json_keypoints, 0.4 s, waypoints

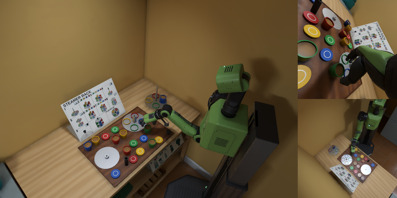R 482 -175 92, 14 -31 -94, 91 41 0, 63, tips 15 8 124, 24 86 125, 7 86 125, -10 41 66. Base. Camera 211 758 1259, 21 -70 -69, -94 -33 4
{"arm": {"points": [465.7, -137.4, 205.1, 444.7, -191.9, 92.4, 520.1, -157.8, 92.2], "thumb": [14.8, 7.9, 124.3], "index": [24.0, 85.7, 125.1], "middle": [6.7, 85.5, 125.1], "ring": [-10.0, 40.5, 65.9]}, "base": [0.0, 0.0, 0.000]}

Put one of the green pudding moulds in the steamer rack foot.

{"arm": {"points": [465.0, -137.6, 161.9, 443.7, -192.1, 49.2, 519.3, -158.0, 49.0], "thumb": [14.9, 8.1, 124.3], "middle": [6.7, 85.7, 125.1], "ring": [-10.0, 40.6, 65.6]}}
